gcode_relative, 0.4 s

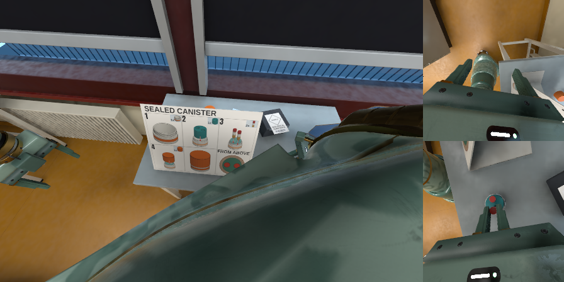R 120 -395 941, 24 34 -91, 81 -58 0, 15. L 420 281 1082, 1 0 -100, 57 -82 0, 89. Base. Camera 88 -33 1476, 42 -25 -87, -50 -86 0

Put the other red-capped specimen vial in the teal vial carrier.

T1 G91 G1 X-0.2 Y0.2 Z-24.5 A0.0 B0.0 C0.0 S0.4
